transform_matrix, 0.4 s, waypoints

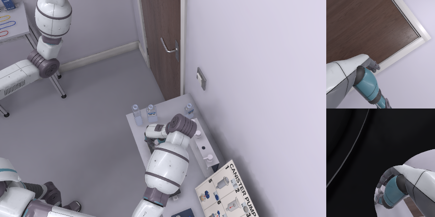R 619 -327 207, 0 0 -100, -36 93 0, 19, tips 22 38 153, 34 77 155, 9 78 154. L 822 49 769, 30 -96 -1, -95 -30 -2, 119, tips 21 14 152, 30 -130 154, 6 -130 154. Camera 312 -803 1458, 31 41 -86, 75 -66 -5
right matrix: -0.933 -0.359 -0.004 0.619 -0.359 0.933 -0.004 -0.327 0.005 -0.002 -1.000 0.207; gripper: 0.019; thumb: 0.022 0.038 0.153; index: 0.034 0.077 0.155; middle: 0.009 0.078 0.154
left matrix: -0.018 -0.955 0.296 0.822 -0.011 -0.296 -0.955 0.049 1.000 -0.021 -0.005 0.769; gripper: 0.119; thumb: 0.021 0.014 0.152; index: 0.030 -0.130 0.154; middle: 0.006 -0.130 0.154

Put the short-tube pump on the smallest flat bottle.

right matrix: -0.564 -0.826 -0.006 0.620 -0.826 0.564 -0.003 -0.326 0.006 0.003 -1.000 0.135; gripper: 0.004; thumb: 0.022 0.047 0.150; index: 0.033 0.071 0.153; middle: 0.009 0.073 0.153
left matrix: -0.019 -0.955 0.296 0.822 -0.011 -0.295 -0.955 0.049 1.000 -0.021 -0.005 0.769; thumb: 0.021 0.013 0.152
